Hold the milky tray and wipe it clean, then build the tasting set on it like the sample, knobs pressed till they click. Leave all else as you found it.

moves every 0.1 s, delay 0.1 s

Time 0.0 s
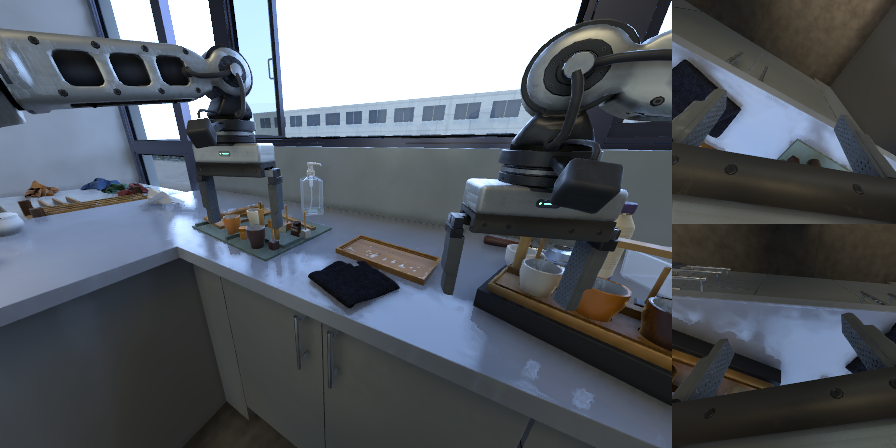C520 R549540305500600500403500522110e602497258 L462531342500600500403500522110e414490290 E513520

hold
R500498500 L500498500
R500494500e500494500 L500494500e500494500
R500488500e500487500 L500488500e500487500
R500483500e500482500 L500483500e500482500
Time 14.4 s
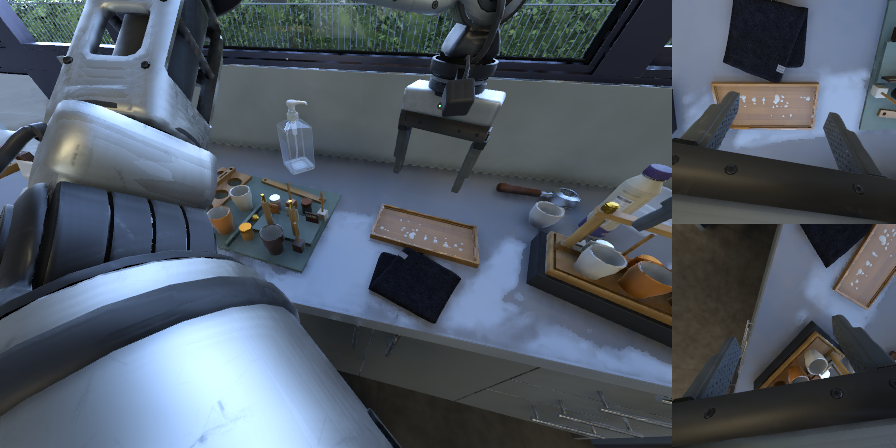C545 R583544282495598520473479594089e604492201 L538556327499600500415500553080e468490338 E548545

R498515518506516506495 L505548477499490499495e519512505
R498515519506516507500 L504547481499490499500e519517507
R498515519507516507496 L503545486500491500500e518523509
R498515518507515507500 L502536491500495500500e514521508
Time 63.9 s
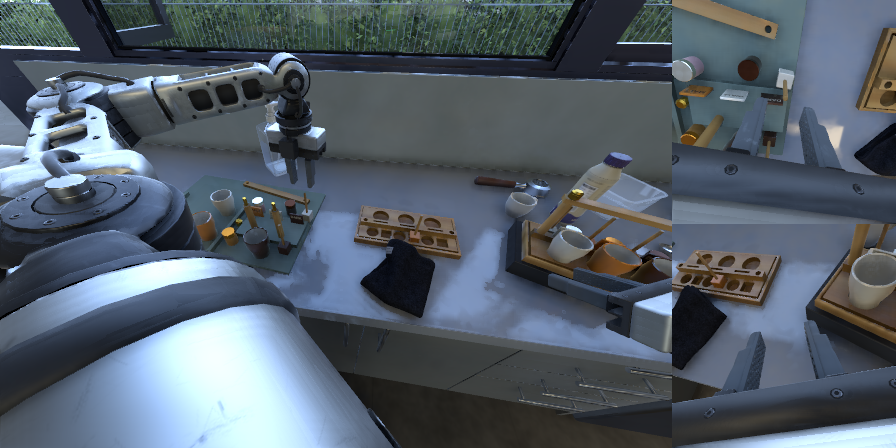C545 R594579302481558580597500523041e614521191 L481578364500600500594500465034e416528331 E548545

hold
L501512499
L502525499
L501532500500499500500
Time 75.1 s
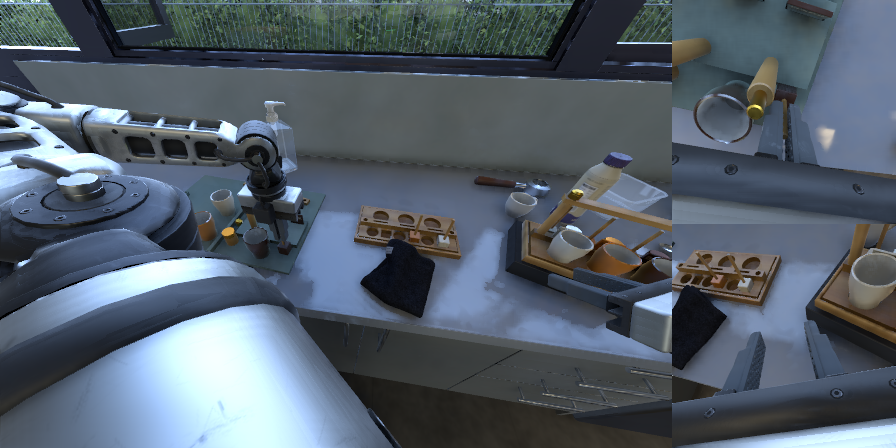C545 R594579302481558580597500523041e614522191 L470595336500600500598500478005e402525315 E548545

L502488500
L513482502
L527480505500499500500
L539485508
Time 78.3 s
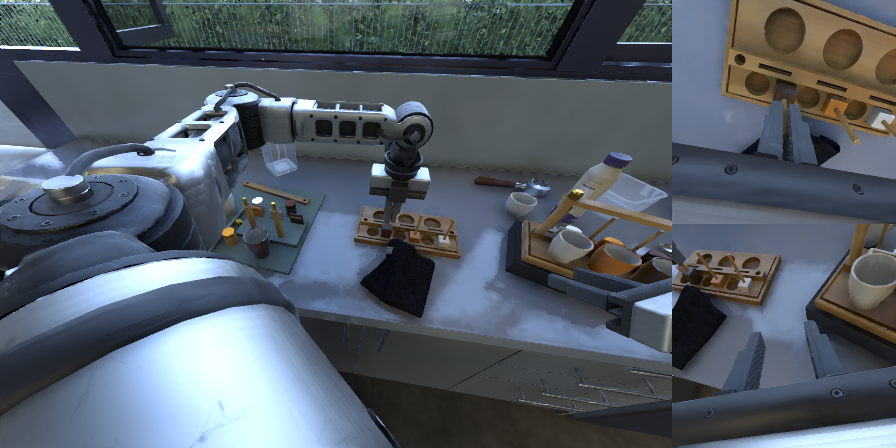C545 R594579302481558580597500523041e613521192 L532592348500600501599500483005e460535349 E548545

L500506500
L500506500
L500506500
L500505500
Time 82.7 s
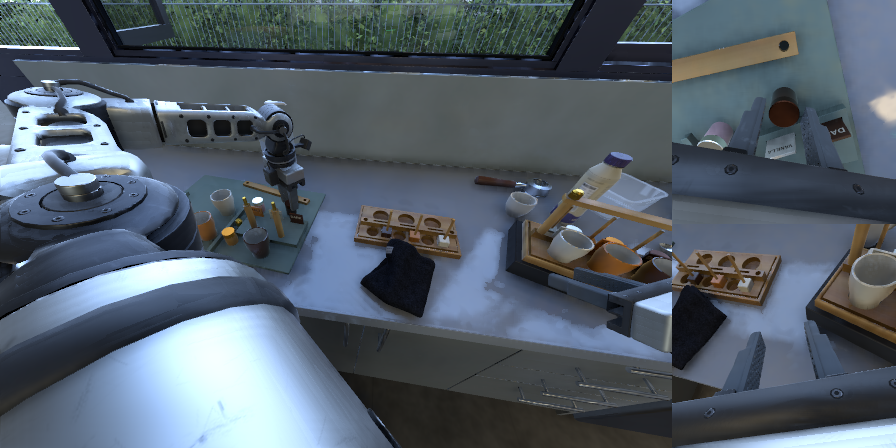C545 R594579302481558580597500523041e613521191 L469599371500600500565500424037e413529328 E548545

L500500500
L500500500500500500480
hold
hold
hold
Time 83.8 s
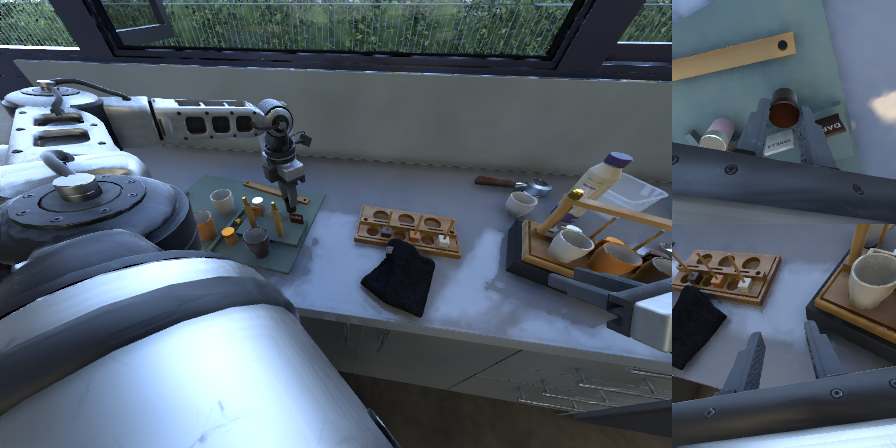C545 R594579302481558580597500523041e614521191 L471594370500600500565500424028e413529328 E548545

L531478488500503500500
L541487485500504500500
L545494484500504500500
L545497483500504500500
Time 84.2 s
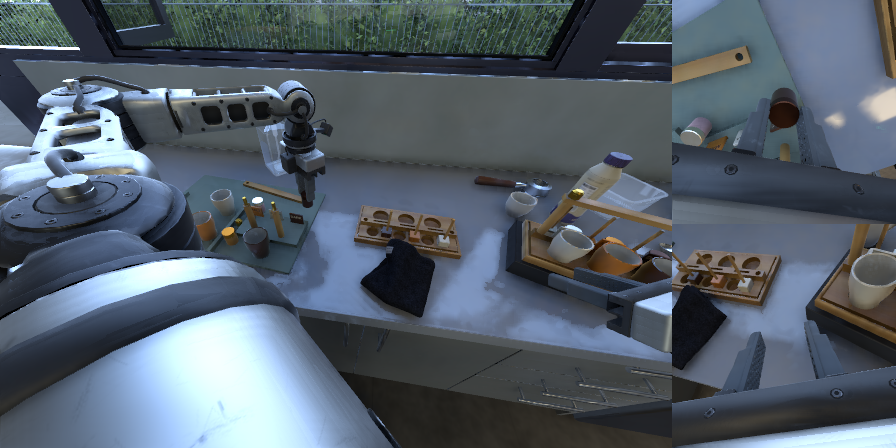C545 R594579302481558580597500523041e613521191 L487587364500600500560500420028e421530335 E548545

Re500500499 L545499482500504500500e531500520
L546500483499504499500
L546501483499504499500
L544504483500504500500
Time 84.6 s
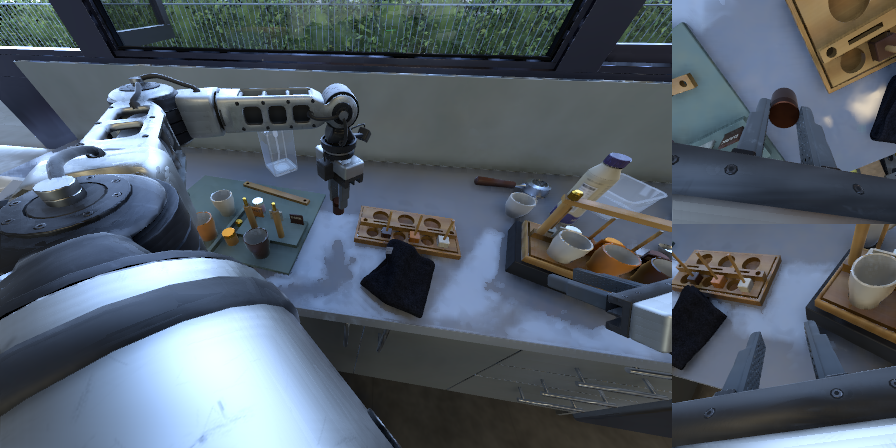C545 R594580302481558580597500523041e613521192 L507588356500600499555500417028e436531343 E548545

L541507484500504500500
L536510486500504499500
L525514491
L514515495
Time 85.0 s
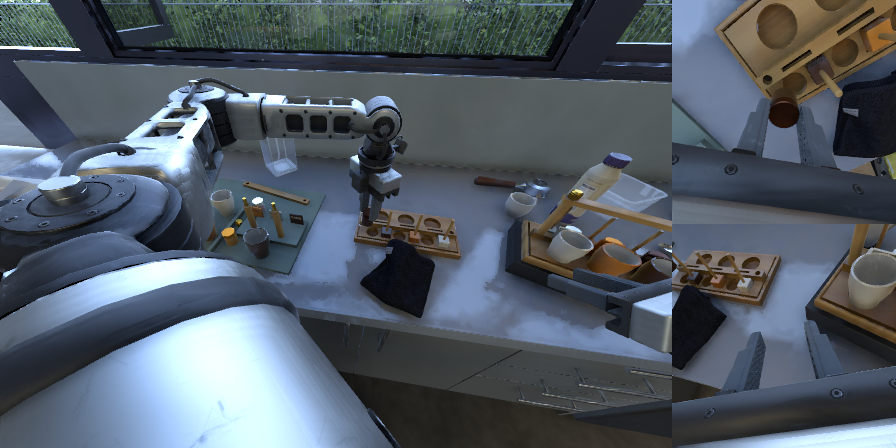C545 R594580302481558580597500523041e613521192 L522592350500600500551500414028e450533347 E548545

L506510497
hold
hold
hold
hold
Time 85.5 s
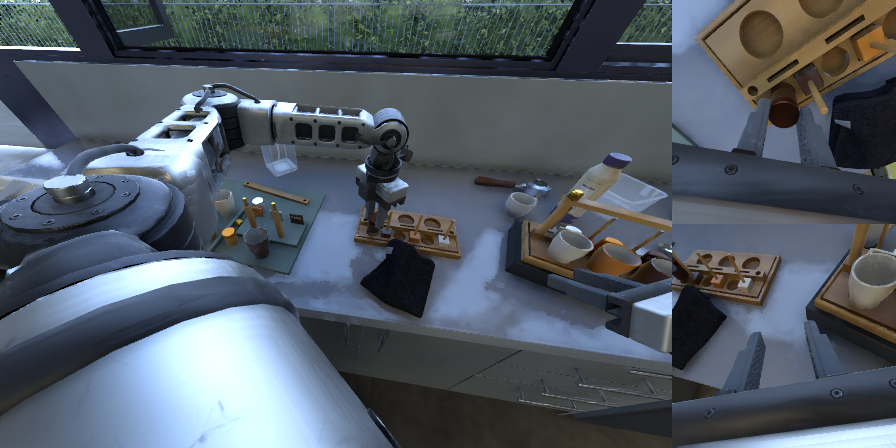C545 R594579302481558580597500523041e613521191 L524594349500600500551500414028e451534348 E548545

L500502501
L500504501
L500506500501501499500
L500506500
L500505500500500500500
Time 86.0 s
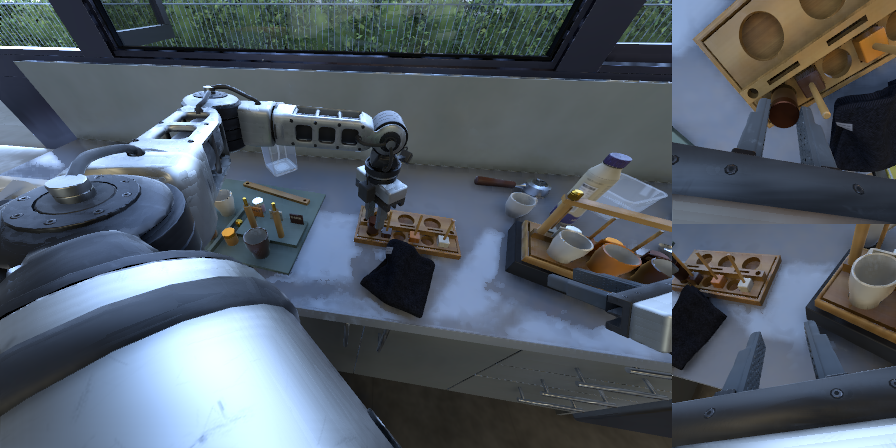C545 R594580302481558580597500523041e613521191 L524596350501600501550500414028e451535348 E548545

L500505500
L500505500
L500505500
L500505500
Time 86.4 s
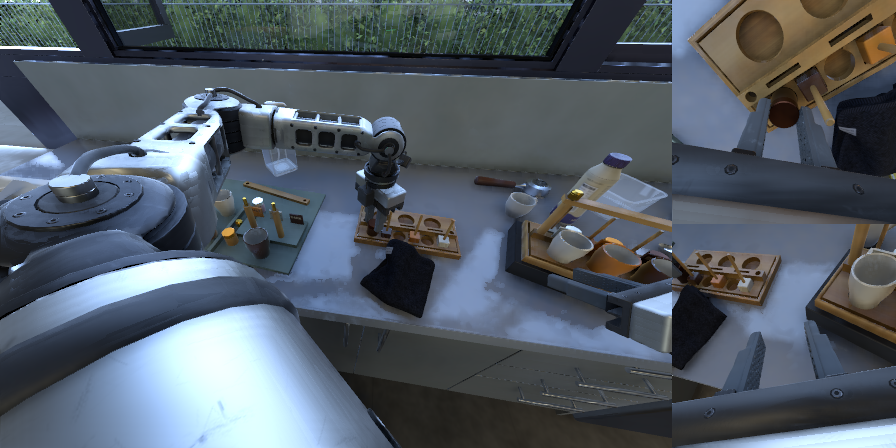C545 R594580302481558580597500523041e613521191 L524599350501600500550500414028e451536348 E548545

L500505500e500499500
L500504500e500498500
Le500499500
hold
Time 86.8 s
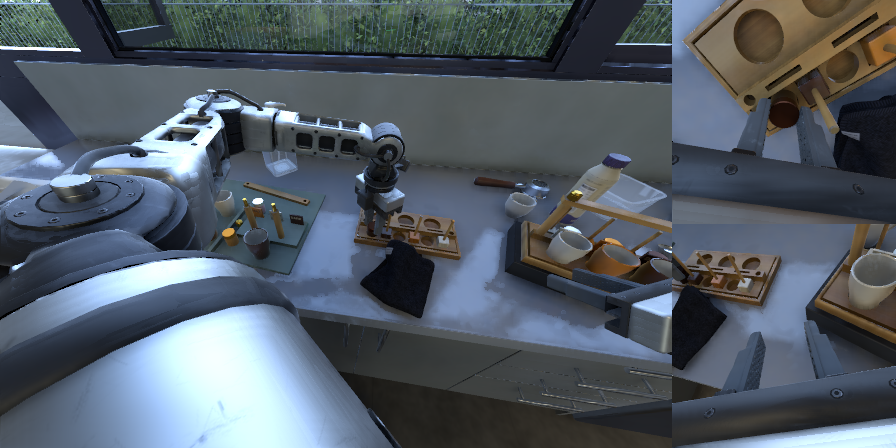C545 R594580302481557580597500523041e614521192 L524601350501600500550500414028e452536348 E548545

hold
L500501500500500500510
L500501500500500500509
hold
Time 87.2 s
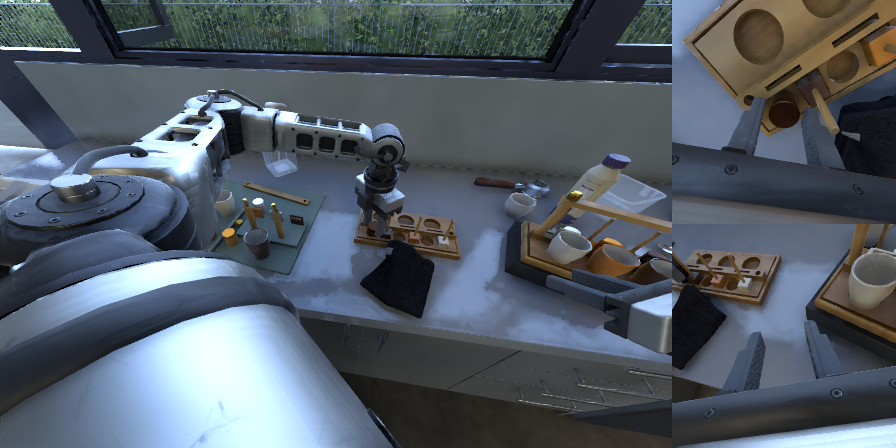C545 R594580302481558580597500523041e614521192 L524601350501600500550500414037e452536348 E548545

L500496500
L500489500
L498476500
L494461500
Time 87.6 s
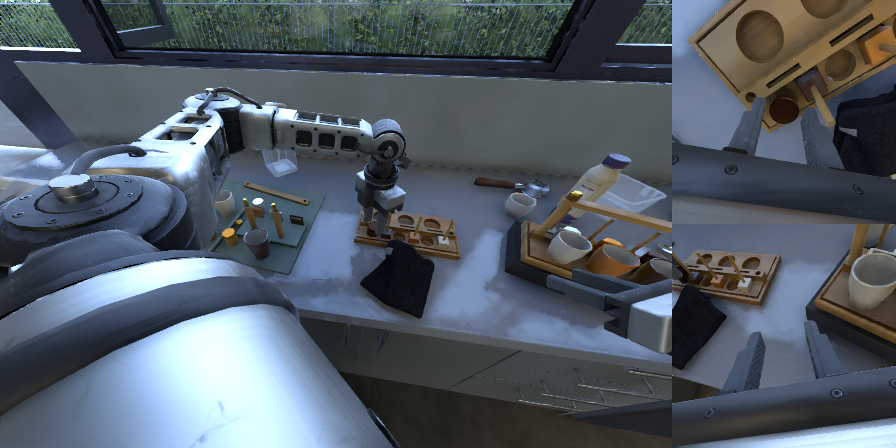C545 R594580302481558580597500523041e613521192 L524596350501600500550500414037e451535347 E548545

L485455499
L475458498
L465467497
L457477497
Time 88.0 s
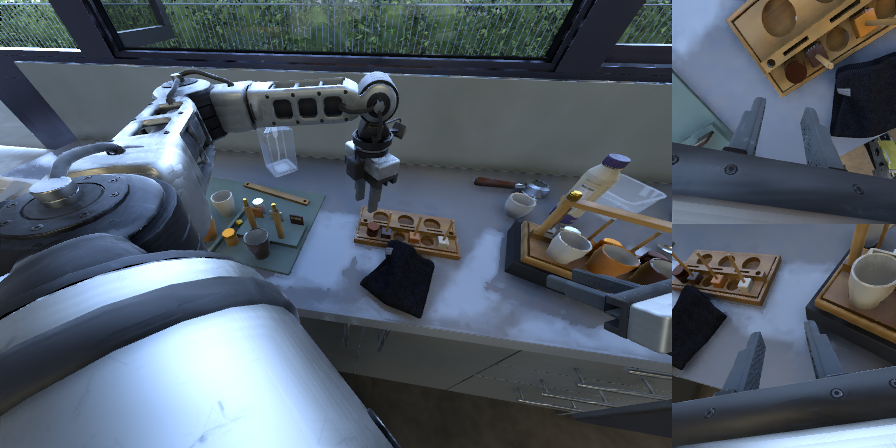C545 R594580302481557580597500523041e614521192 L513578349501600501550500414037e441530345 E548545

L452485497
L449490497
L449493497
L449494496500500501500e458502468
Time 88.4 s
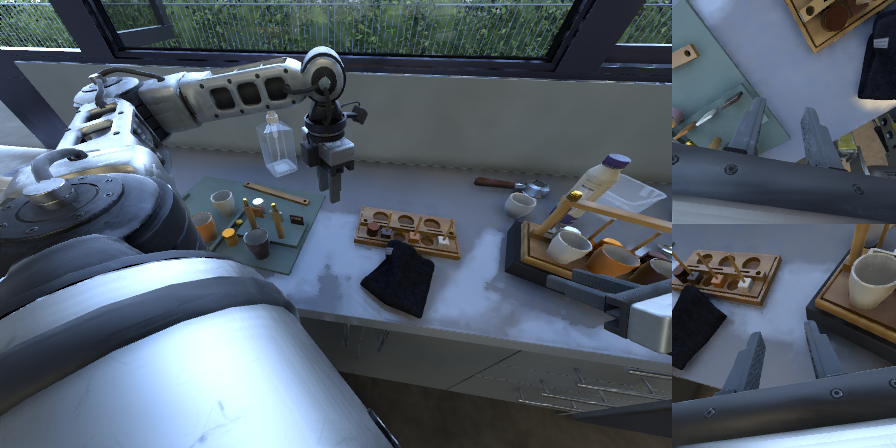C545 R594580302481557580597500523041e614522192 L492573348502600500550500414037e420528334 E548545

L449496496e461505466
L449498496e463506462
L448499497e467505458
Re500500501 L448500496e471506457
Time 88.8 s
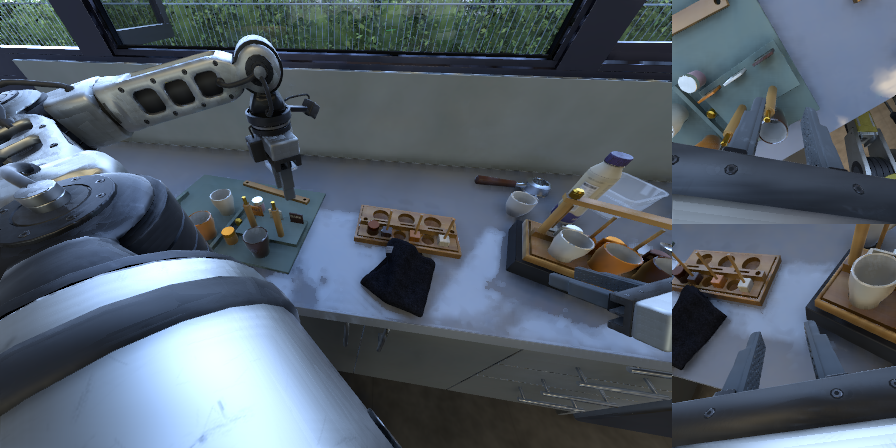C545 R594579302481557580597500523041e613521191 L469570346501600500550500414037e403529317 E548545

L449502496500500501500e475504455
L449504496e479496454
L451509497
L454517497500500501500
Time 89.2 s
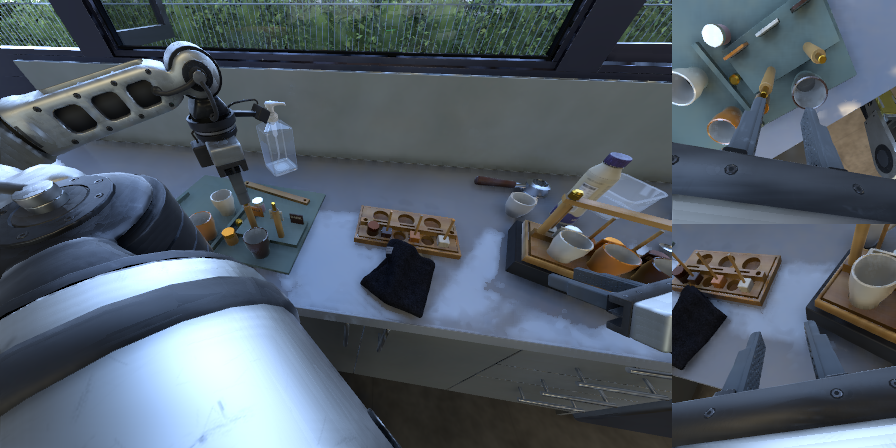C545 R594579302481557580597500523041e614521192 L447573345501600500550500414037e393530296 E548545

L465527498
L479536499
L490535500500500501500e499504492
L496528500
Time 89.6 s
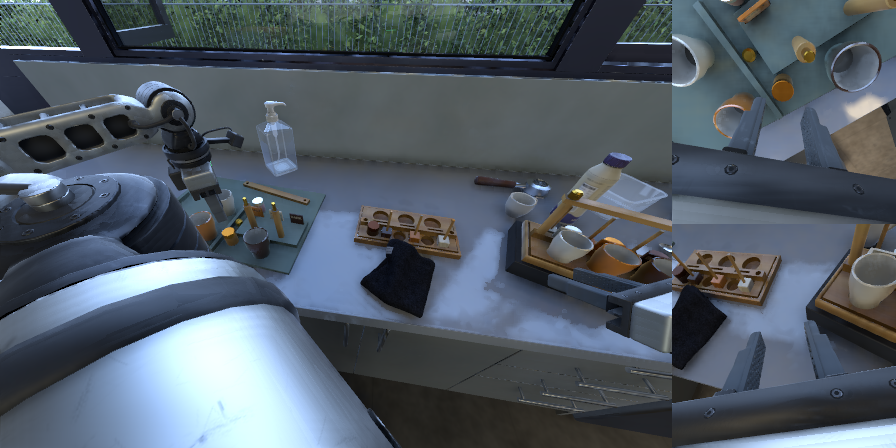C545 R594579302481558580597500523041e613521191 L436586344500600500550500414037e391530287 E548545

L499517500
hold
hold
L501501500
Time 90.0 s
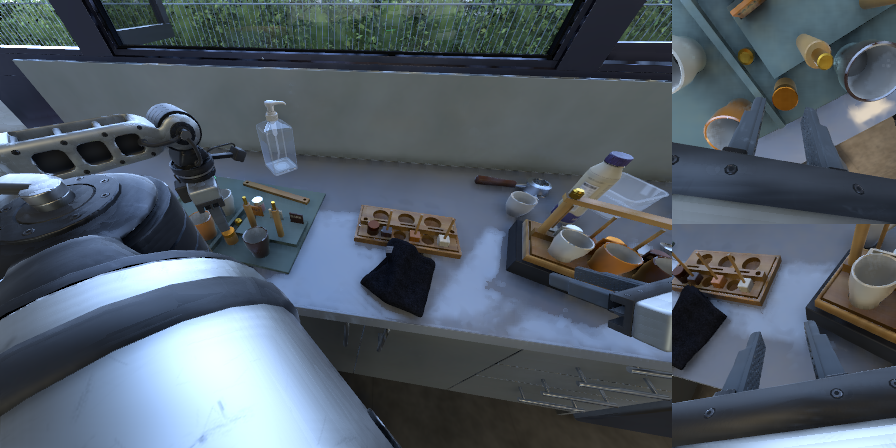C545 R594579302481557580597500523041e613521191 L436590344500600500550500414037e391530287 E548545

L501510500
L501518500
L501518500
L501514500
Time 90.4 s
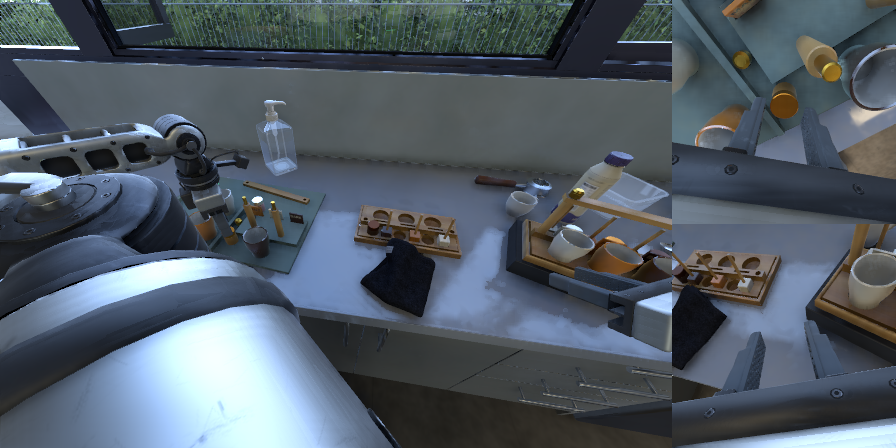C545 R594579302481558580597500523041e613521191 L436596344500600500550500414037e391530288 E548545

L500509500
L500504500
hold
hold
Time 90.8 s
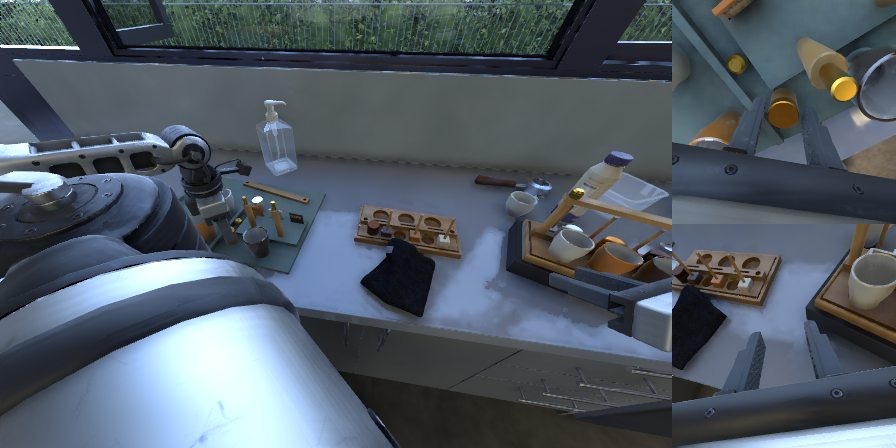C545 R594579302481558580597500523041e613521191 L436599344500600500550500414037e392530288 E548545

L500500500500500500479
hold
hold
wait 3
L500494500e500504498
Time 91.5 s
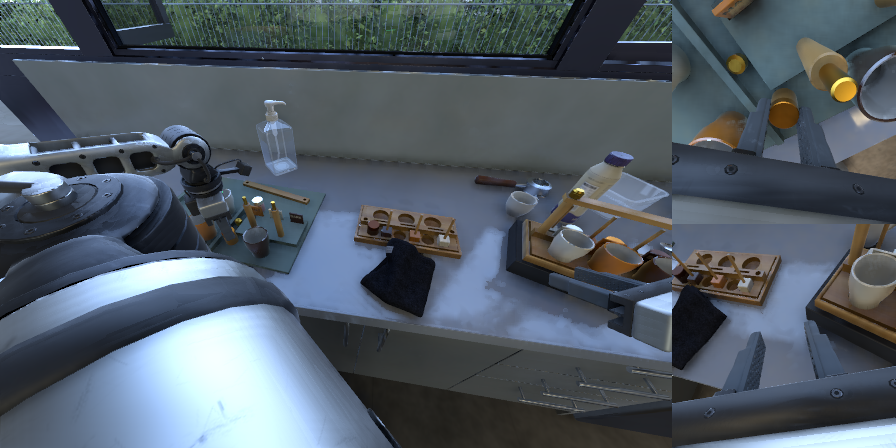C545 R594579302481558580597500523041e613521191 L436599344500600500550500414028e392530288 E548545

L500486500
L500473500
L500460500
L502452500e500497502
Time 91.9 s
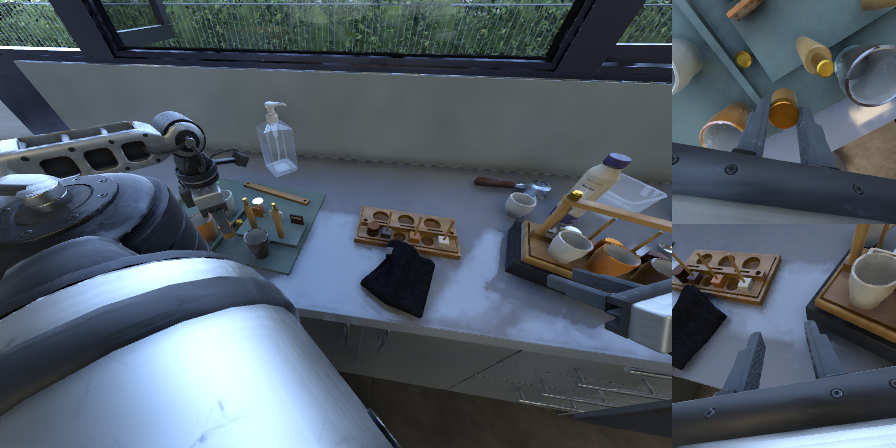C545 R594580302481558580597500523041e614521192 L436588344500600500550500414028e391531287 E548545

L506450500e501499508
Re500501500 L514452500e503491515
L523457500e505475520
L537472501e509475530
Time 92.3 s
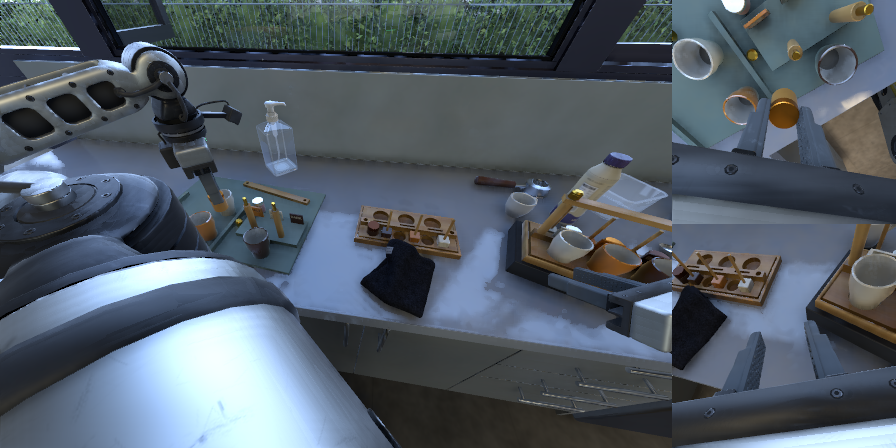C545 R594579302481558580597500523041e614521191 L442567344500600501550501414028e393525292 E548545

L549487502e514490542
L553496502
L553499501
L553500501
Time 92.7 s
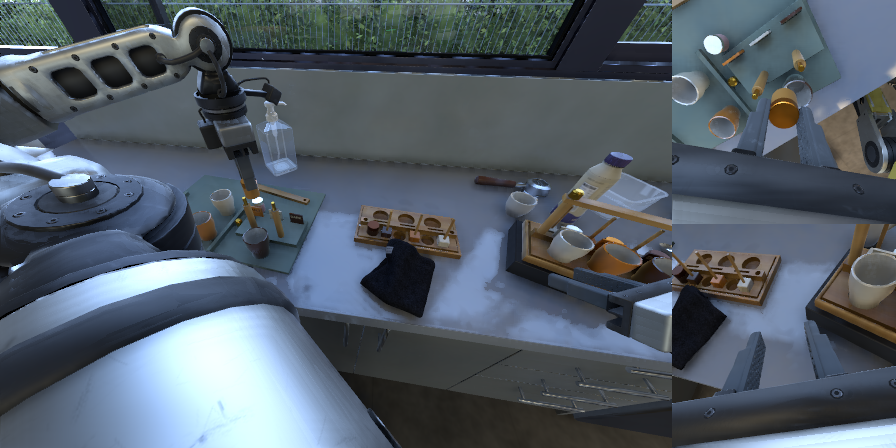C545 R594579302481558580597500523041e614521191 L464563344499600500550500414028e401523312 E548545

L553500501500500499500
L553501501
L552501501
L552501502
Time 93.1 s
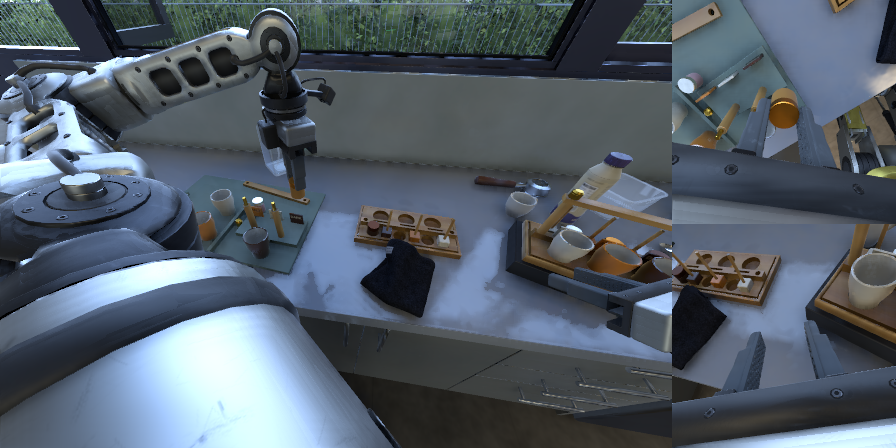C545 R594579302482558580597500523041e614521191 L487564345499600500550500414028e418528333 E548545

L552501502e549509533
L552502501e551506527
L553502501500500499500e551504522
L553503501
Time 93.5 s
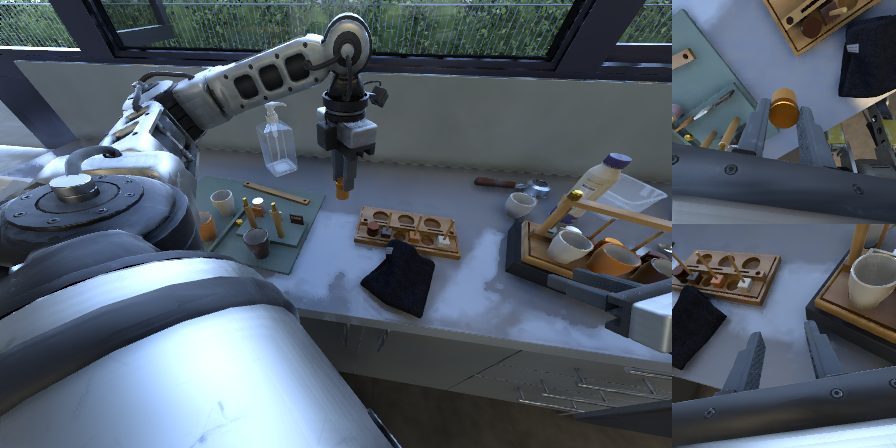C545 R594579302481558580597500523041e614521191 L510564345499600500550500414028e441531345 E548545

L552503501e549499512
L549510501e545500507
L546519502e539503504
L538533502e531511501
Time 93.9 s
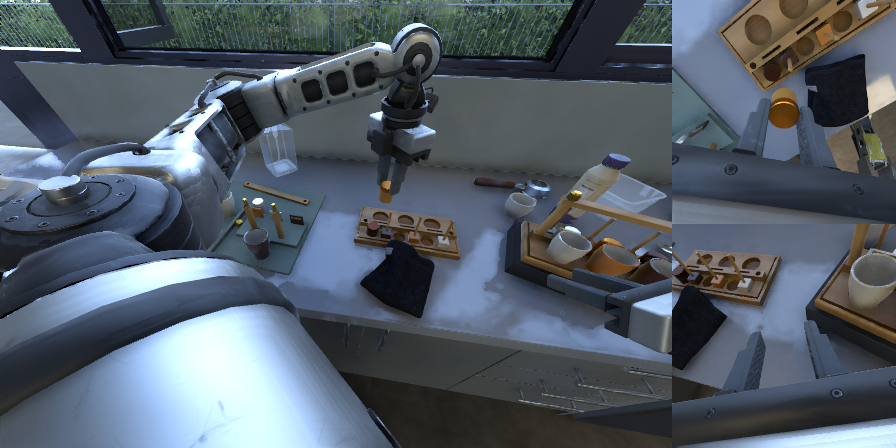C545 R594580302481558580597500523041e614521192 L532570346499600500550500414028e462532349 E548545

L529540501
L517544501
L507544501
L501536501
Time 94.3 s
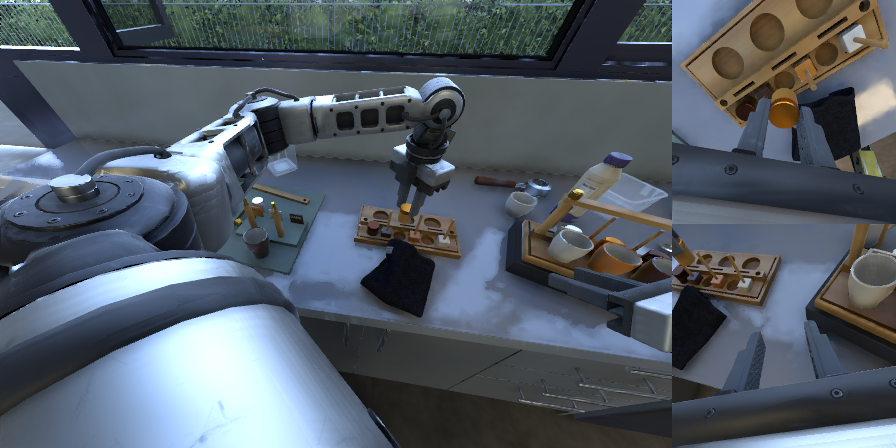C545 R594579302481557580597500523041e613521191 L541587346499600500550500414028e469539348 E548545

L499525500
L499513500
hold
hold
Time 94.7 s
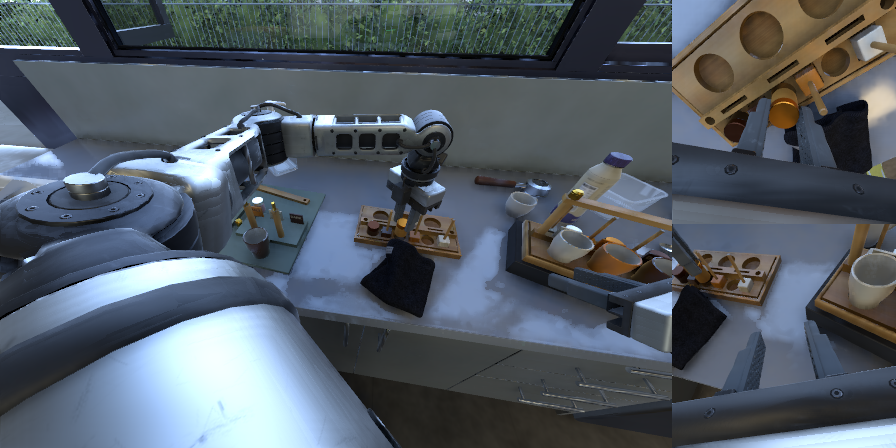C545 R594579302481558580597500523041e613521191 L540594346500600500550500414028e468542348 E548545

hold
L500501500
L500503500
L500505500
L500506500
L500506500
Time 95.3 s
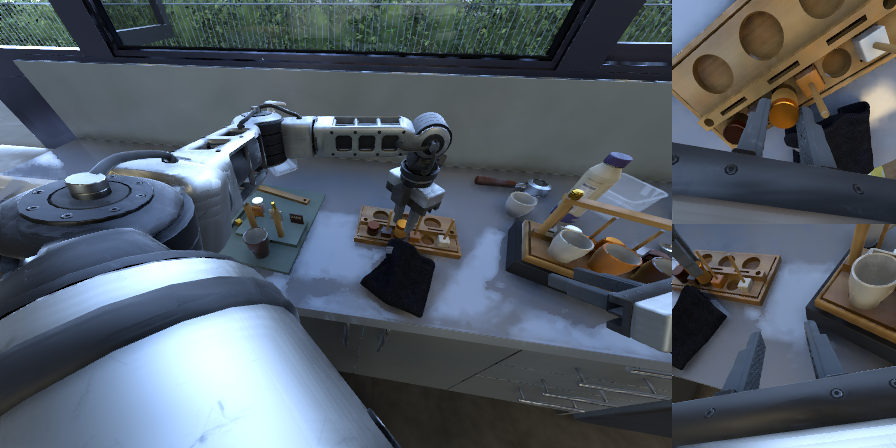C545 R594579302481558580597500523041e613521191 L541596346500600500550500414028e468543348 E548545

L500505500
L500505500
L500505500
L500505500
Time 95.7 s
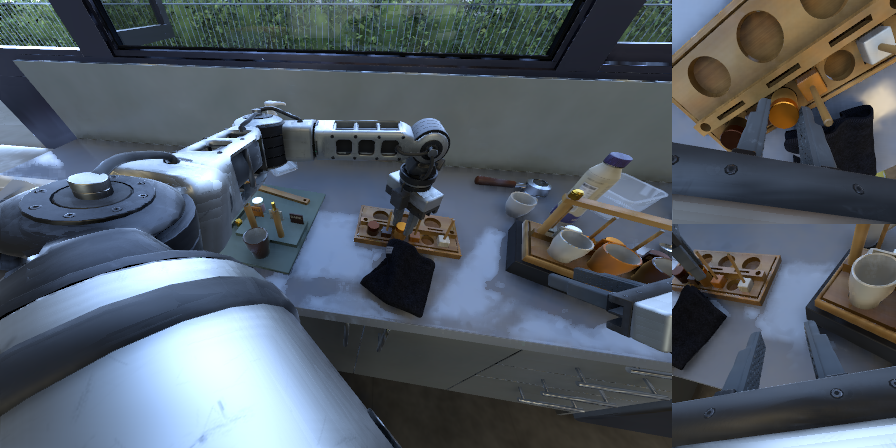C545 R594579302481558580597500523041e613521191 L541598346500600500550500414028e468543348 E548545

L500505500
L500505500
L500503500
hold
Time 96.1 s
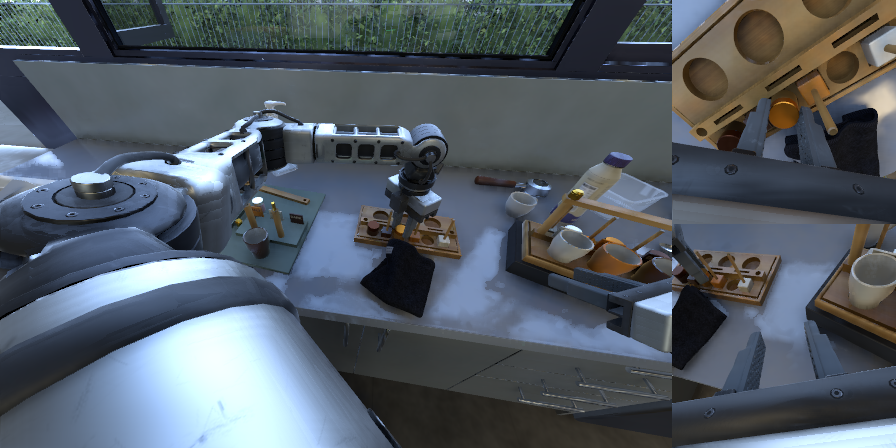C545 R594579302481557580597500523041e614521191 L541600346500600500550500414028e468544348 E548545

hold
L500500500
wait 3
L500500500500500500510
L500500500500500500509
hold
